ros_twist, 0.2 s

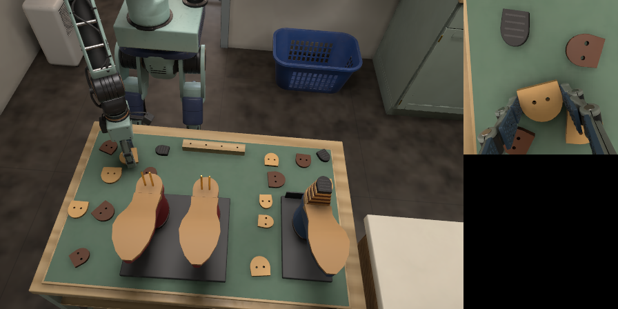R 442 -9 39, 0 0 -100, 95 32 0, 58. Base. Camera 1050 302 932, -58 0 -82, -6 100 5

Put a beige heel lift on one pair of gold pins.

twist: {linear: {x: 0.060, y: 0.028, z: 0.184}, angular: {x: 0.00, y: 0.00, z: -0.58}}
gripper: {position: 0.047}
cmd_vel: {linear: {x: 0.000, y: 0.000}, angular: {z: 0.00}}
